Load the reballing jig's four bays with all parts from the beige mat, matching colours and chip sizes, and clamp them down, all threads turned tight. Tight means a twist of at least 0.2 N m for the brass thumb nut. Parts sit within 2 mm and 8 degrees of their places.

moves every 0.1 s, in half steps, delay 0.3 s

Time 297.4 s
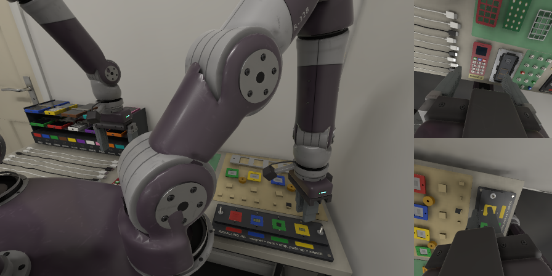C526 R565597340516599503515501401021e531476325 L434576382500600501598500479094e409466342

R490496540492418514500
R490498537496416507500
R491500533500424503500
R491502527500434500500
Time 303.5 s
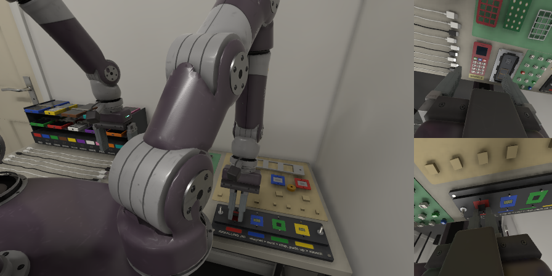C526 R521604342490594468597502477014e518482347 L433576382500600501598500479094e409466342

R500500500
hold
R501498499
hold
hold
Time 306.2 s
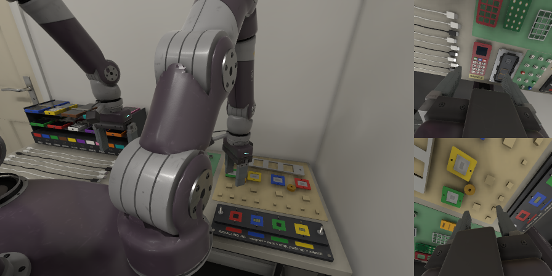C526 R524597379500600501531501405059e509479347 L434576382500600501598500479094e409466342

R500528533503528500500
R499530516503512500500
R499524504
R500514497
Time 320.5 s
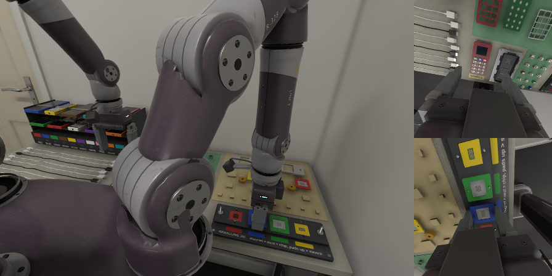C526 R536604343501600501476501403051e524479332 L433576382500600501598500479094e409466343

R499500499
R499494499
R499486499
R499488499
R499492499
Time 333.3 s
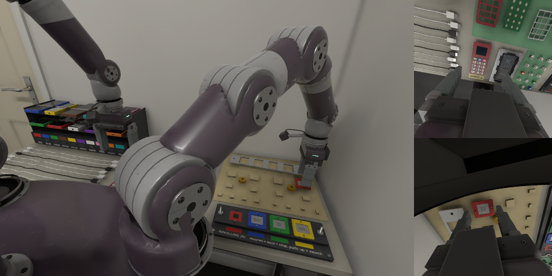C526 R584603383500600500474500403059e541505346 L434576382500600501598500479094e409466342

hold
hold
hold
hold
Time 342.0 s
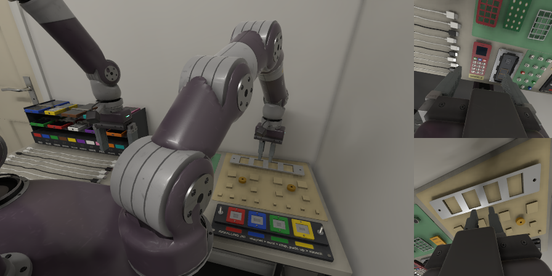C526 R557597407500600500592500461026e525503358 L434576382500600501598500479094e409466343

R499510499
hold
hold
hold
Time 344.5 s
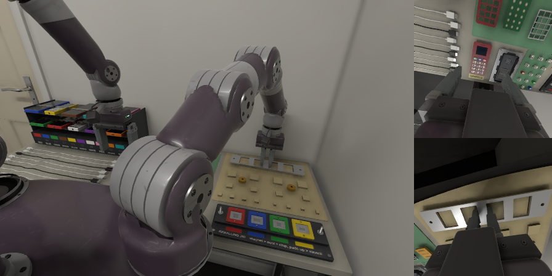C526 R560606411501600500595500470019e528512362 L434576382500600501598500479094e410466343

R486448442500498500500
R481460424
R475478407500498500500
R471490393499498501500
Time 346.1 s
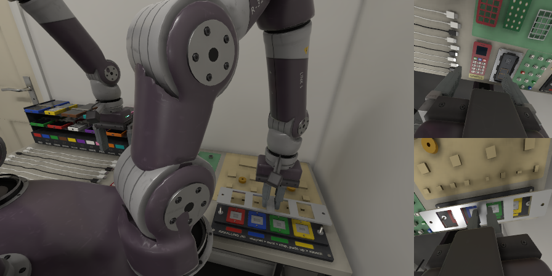C526 R543594344500600501597500476019e518475324 L434576382500600501598500479094e410466343

hold
R497500497
hold
hold
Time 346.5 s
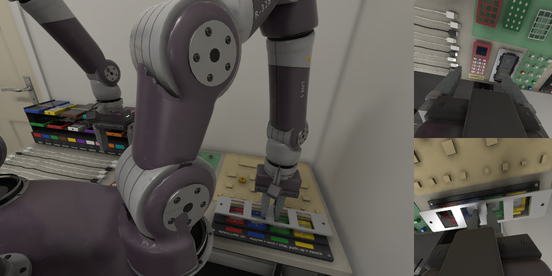C526 R543599341500600500597500476019e520477324 L434576382500600501598500479094e410466343

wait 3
R499498499
R499500499
R499502499501500499500
R499502499
R499502499
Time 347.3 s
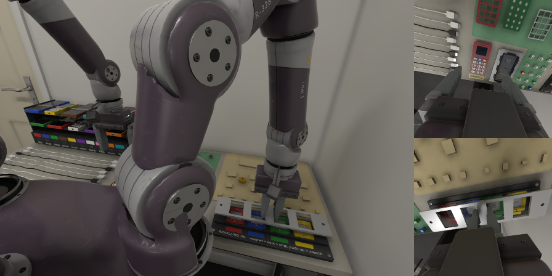C526 R542599341500600500597500476019e521477324 L434576382500600501598500479094e410466343

R499504499
hold
hold
hold
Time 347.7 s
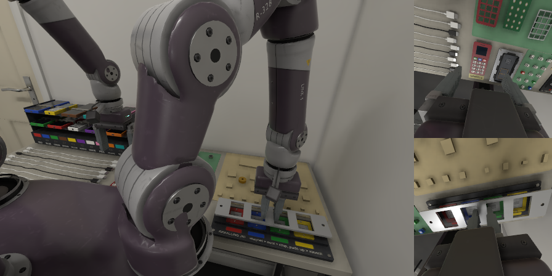C526 R543600341501600501597499476019e521478325 L434576382500600501598500479094e410466343

R499502499
R499508499
R499512499
R499512499
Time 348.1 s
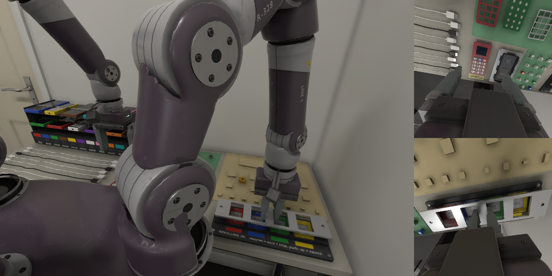C526 R543600341501600501597499476019e522478325 L434576382500600501598500479094e410466343

R499508499
R497506500
hold
R499500499
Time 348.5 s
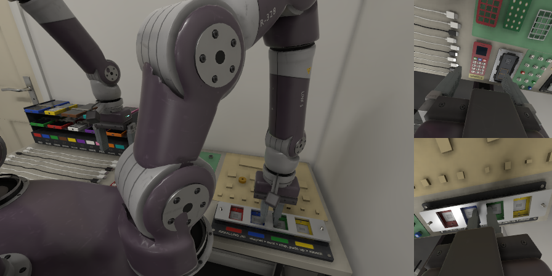C526 R543603341501600501597499476019e523480326 L434576382500600501598500479094e410466343

hold
hold
R499498499
hold
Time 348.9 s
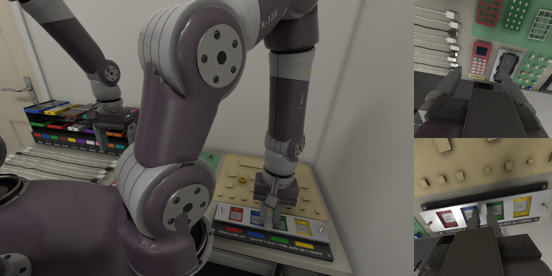C526 R543604341501600501597499476019e524481327 L434576382500600501598500479094e410466343

hold
hold
R499500499500500500510
R499500499500500500504
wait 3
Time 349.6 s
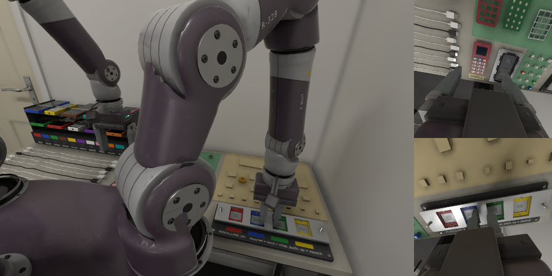C526 R543604341501600501597499476029e524481327 L434576382500600501598500479094e410466343

hold
R499488499
R499480501
R507474513
R521476525500496500509
R541484550500492500500
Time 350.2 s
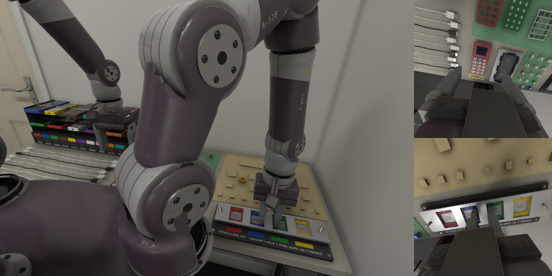C526 R543604341501600501597500476023e524481327 L434576382500600501598500479094e410466343

R560492573500490500500
R572498590500488500500
R579500597500486500500
R578500595501486499500
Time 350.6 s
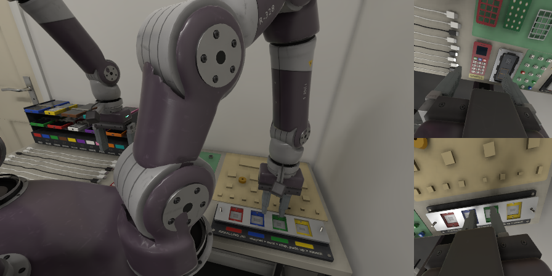C526 R547599347501600501598499479032e523480328 L433576382500600501598500479094e410466343

R570500586501488499500
R553506566501490499500
R535512544
R518514522
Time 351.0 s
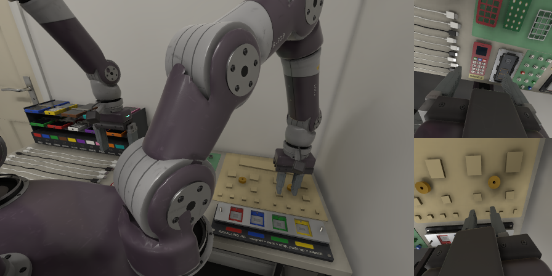C526 R563599366500600500599500488032e530488337 L434576382500600501598500479094e410466343

R504514507
hold
R499500499501498499500
hold
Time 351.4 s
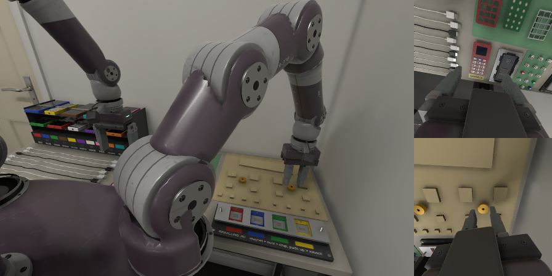C526 R572602377500600500600500493032e535496343 L434576382500600501598500479094e409466343

hold
hold
hold
hold
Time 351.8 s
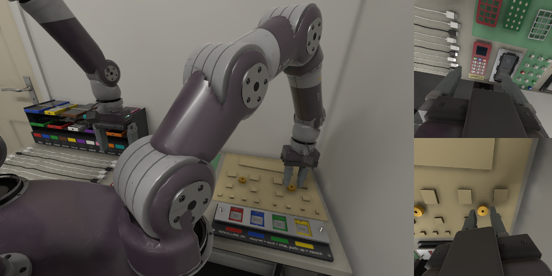C526 R572603377501600500600499494032e535497343 L434576382500600501598500479094e410466343

R497502497
R497506497
R497510497
R499512499
R499510499
R497508500
hold
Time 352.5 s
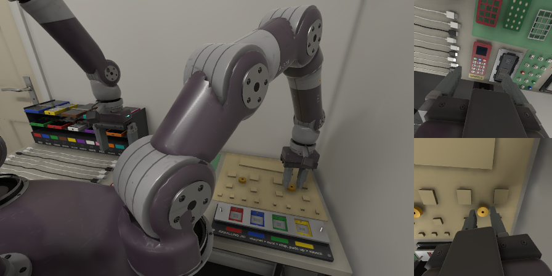C526 R572604377501600500600499494032e535498343 L434576382500600501598500479094e410466343

hold
R499496499500500500487
hold
R499498499
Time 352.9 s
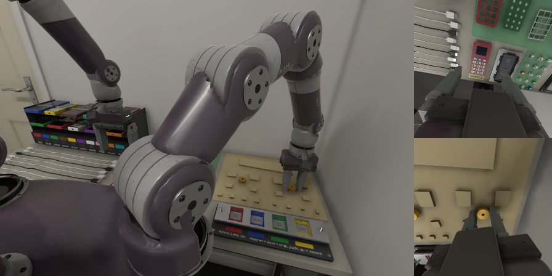C526 R572607377501600500600499494032e536499344 L434576382500600501598500479094e410466343

hold
R499498499500500500493
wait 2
R497486497
R498474493
R498460476500494500500
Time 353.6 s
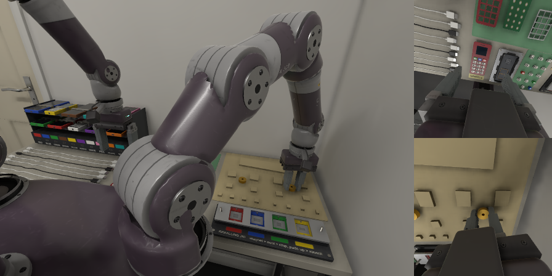C526 R572607377501600500600499494025e536499344 L434576382500600501598500479094e410466343

R499452452500488500500
R499456425500480500500
R500468404500474500500
R501482388500470500500
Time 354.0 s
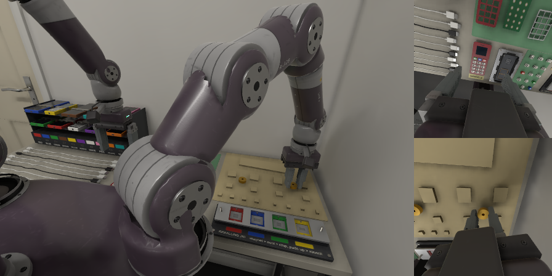C526 R572602375501600500600499495025e535496342 L434576382500600501598500479094e410466343

R501492383499468501500
R501496388497470500500
R500500401497474500500
R499502428499480499500
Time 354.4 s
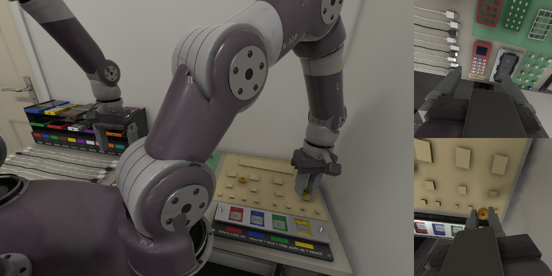C526 R572596356501600501599499512025e534486330 L434576382500600501598500479094e410466343

R499504452499488499500
R498504476499494499500
R498504493
hold
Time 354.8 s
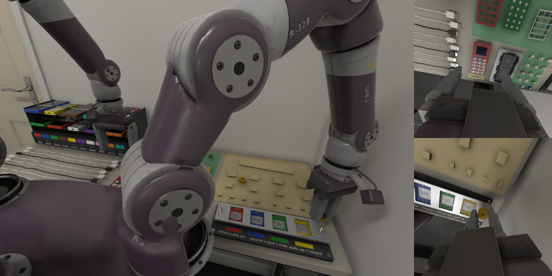C526 R573596336501600501595499531025e534483319 L434576382500600501598500479094e410466343

hold
hold
hold
hold
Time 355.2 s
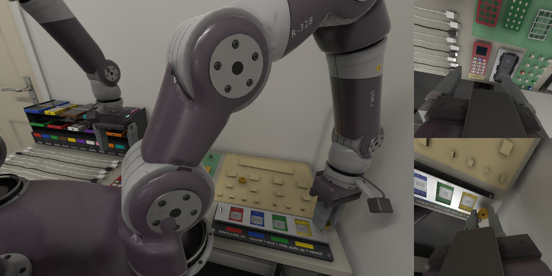C526 R573597333501600500594499533025e535483318 L434576382500600501598500479094e410466343

hold
R497500497501500501500
R497502497
R496502499
R497502500
R497504500
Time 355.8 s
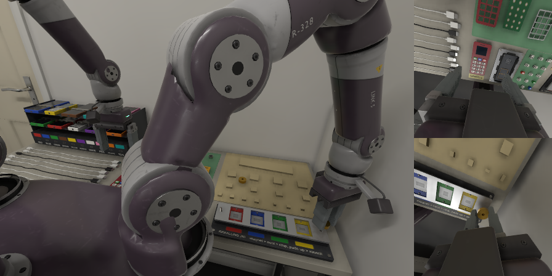C526 R573598333500600501594499533025e535483318 L434576382500600501598500479094e410466343

R497506500
hold
hold
hold
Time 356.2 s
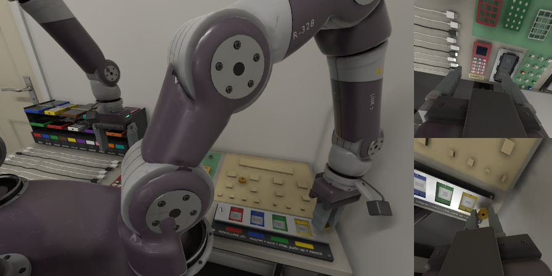C526 R573599333500600501594499533025e536484318 L434576382500600501598500479094e410466343

R499500499500504500500
R497504497500508500500
R497506497500508500500
R499504499500508500490
R499502499500524500500
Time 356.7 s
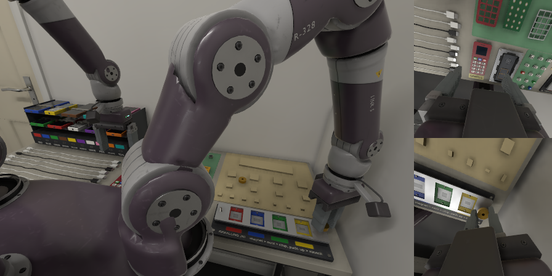C526 R573599333500600501595500531025e536484319 L434576382500600501598500479094e410466343

R499502499500546500500e506500503
R499502499500574500500 Le500500500
R499502499500594500500
R499502499499604501500
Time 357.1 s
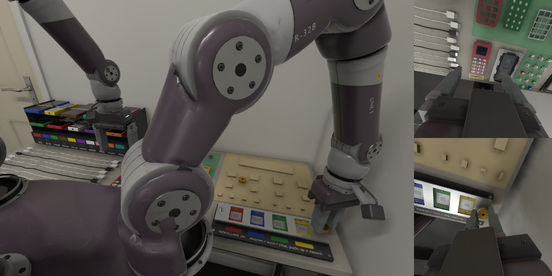C526 R573600333501600501598499518025e537485319 L433576382500600501598500479094e410466343

R497502497499608501500
R496502499500608500500
R496502499500606500500
R496502499499608501500e506500503
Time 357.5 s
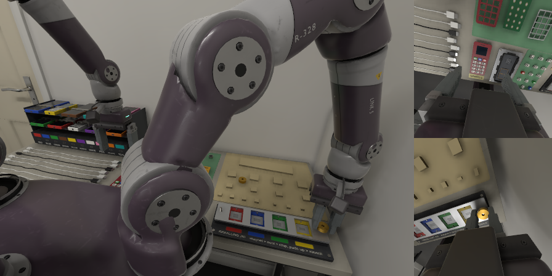C526 R573600333500600500588500452025e537485319 L433576382500600501598500479094e410466343

R496502499499608501500 Le500500500
R496502499500608500500
R497502500500608500500
R497502500500608500500
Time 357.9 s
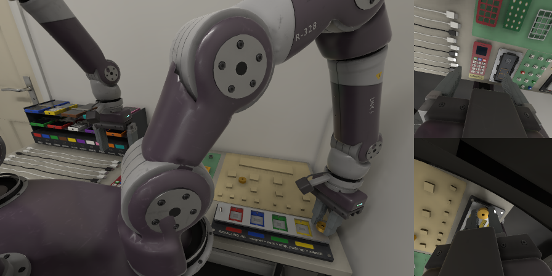C526 R573600333501600500529500404025e537485319 L434576382500600501598500479094e410466343

R497502500501606501500e507500501
R497502500501608501500 Le500500500
R497502500500608500500
R497502500500608500500
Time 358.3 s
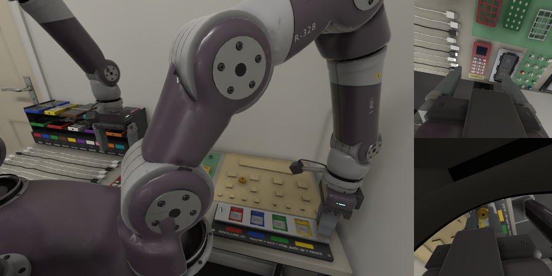C526 R573600333501600500453501412025e537485319 L434576382500600501598500479094e410466343

R497502500500604500500
R497502500500584500500
R497502500500558500510
R497502500500512500508
